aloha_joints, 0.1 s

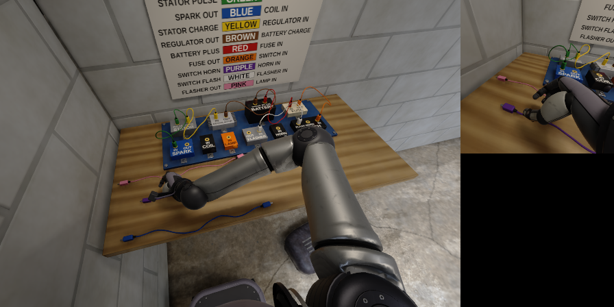R joints 89 24 63 113 16 50 -30, 465 129 55, 7 67 -74, 99 -12 0, 14, tips 13 21 105, 12 58 105, 5 37 62, -8 34 56. Torso joints 799. Base. Head -14 52. Camera 124 -19 616, 60 -15 -78, -25 -97 0
[1.560, 0.417, 1.096, 1.979, 0.275, 0.870, -0.528, 0.18, 0.013, 0.021, 0.105, 0.012, 0.058, 0.105, 0.005, 0.037, 0.062, -0.008, 0.034, 0.056, 0.799, 0.000, 0.000, 0.000, -0.248, 0.899]

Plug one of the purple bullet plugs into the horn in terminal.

[1.532, 0.394, 1.102, 1.945, 0.261, 0.843, -0.548, 0.18, 0.013, 0.020, 0.105, 0.012, 0.058, 0.105, 0.005, 0.037, 0.062, -0.008, 0.034, 0.055, 0.799, 0.000, 0.000, 0.000, -0.248, 0.899]
